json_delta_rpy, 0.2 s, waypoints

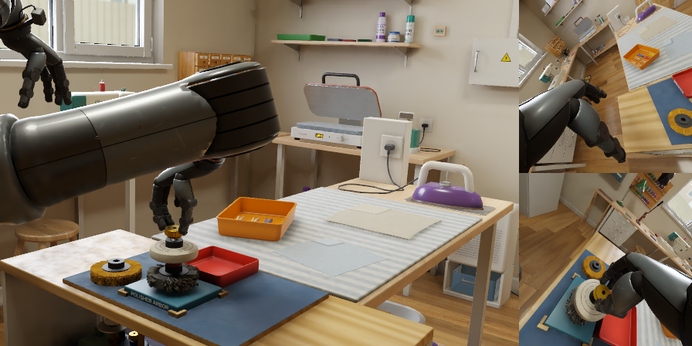R 579 -226 988, -1 0 -100, 37 93 0, 28, tips 17 23 123, 25 67 124, 6 68 124, -14 43 56. L 616 74 1192, 0 0 -100, -100 0 0, 96, tips 17 13 122, 29 -106 123, 6 -107 125, -18 -107 121. Camera -351 -669 1291, 94 29 -19, 30 -95 4

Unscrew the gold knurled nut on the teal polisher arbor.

{"right": {"position": {"x": 0.1, "y": 0.2, "z": 8.0}, "rotation": {"roll": -0.1, "pitch": 0.0, "yaw": -0.7}, "grip": 0.13, "thumb": {"thumb_x": 0.5, "thumb_y": 9.0, "thumb_z": -1.7}, "index": {"index_x": 0.0, "index_y": -5.8, "index_z": -1.4}, "middle": {"middle_x": 0.0, "middle_y": -5.0, "middle_z": -1.3}, "ring": {"ring_x": 0.2, "ring_y": -0.8, "ring_z": -0.1}}, "left": {"position": {"x": -0.3, "y": 0.1, "z": 0.2}}}
